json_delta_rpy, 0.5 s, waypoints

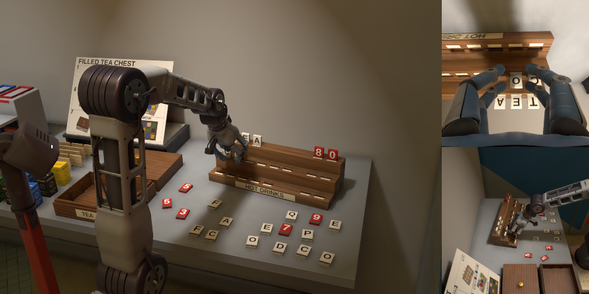R 826 -71 879, 48 -9 -87, 17 98 0, 34, tips 18 -25 147, 18 25 147, -18 25 147, -18 -25 147. Base. Camera -333 -499 1510, 83 34 -44, 35 -94 -6

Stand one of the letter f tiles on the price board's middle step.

{"arm": {"position": {"x": -167.6, "y": 8.5, "z": 6.4}, "rotation": {"roll": 1.5, "pitch": 32.1, "yaw": 4.0}, "thumb": {"thumb_x": 0.0, "thumb_y": -0.3, "thumb_z": 0.1}, "index": {"index_x": 0.0, "index_y": 0.3, "index_z": 0.1}, "middle": {"middle_x": 0.0, "middle_y": -0.2, "middle_z": 0.1}, "ring": {"ring_x": 0.0, "ring_y": -0.4, "ring_z": 0.0}}, "base": {"forward": 0.1, "left": 0.2, "turn_left": 0.0}}
